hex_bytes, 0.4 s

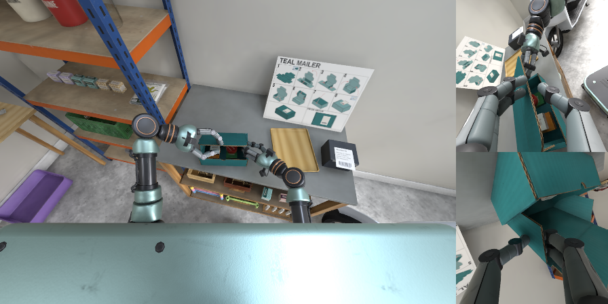R 83 571 366, -61 24 76, -79 -33 -52, 6, tips 0 -12 145, 12 10 145, -12 13 146. L -40 486 303, 84 54 5, -31 56 -77, 17, tips 0 18 145, 12 -16 147, -12 -17 146. Base. Head 0 60. Camera 687, 0 87 50, 100 0 0

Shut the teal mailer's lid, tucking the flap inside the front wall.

7DF83E7CC8008008009BC8006CC80180093C80F8009168017F4807809800800800FFF8007727B98008767CC80086A7D5800800800800800
